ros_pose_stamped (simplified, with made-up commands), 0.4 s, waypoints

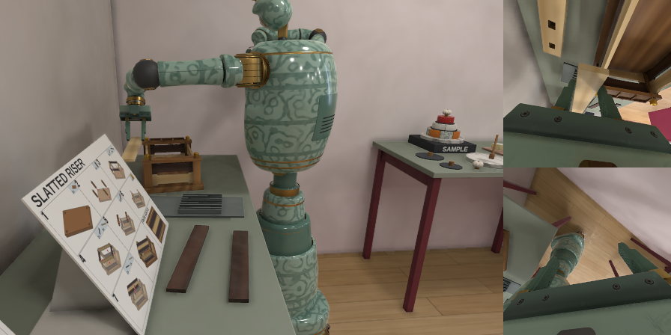R 362 -343 372, 0 -1 -100, -1 -100 1, 110. L 428 405 181, -36 38 -85, -71 -70 -1, 41. Base. Camera -615 1232 485, 51 -80 -31, -84 -55 4
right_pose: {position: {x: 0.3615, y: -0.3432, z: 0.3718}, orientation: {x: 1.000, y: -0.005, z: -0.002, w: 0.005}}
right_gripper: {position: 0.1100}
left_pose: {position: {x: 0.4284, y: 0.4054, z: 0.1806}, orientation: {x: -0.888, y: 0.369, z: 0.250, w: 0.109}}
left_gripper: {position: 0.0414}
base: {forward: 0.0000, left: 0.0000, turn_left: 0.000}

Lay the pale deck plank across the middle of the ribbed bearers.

right_pose: {position: {x: 0.3614, y: -0.3432, z: 0.3718}, orientation: {x: 1.000, y: -0.005, z: -0.002, w: 0.004}}
left_pose: {position: {x: 0.4499, y: 0.2674, z: 0.1819}, orientation: {x: -0.900, y: 0.336, z: 0.258, w: 0.099}}
left_gripper: {position: 0.0314}
base: {forward: 0.0000, left: -0.0001, turn_left: 0.000}
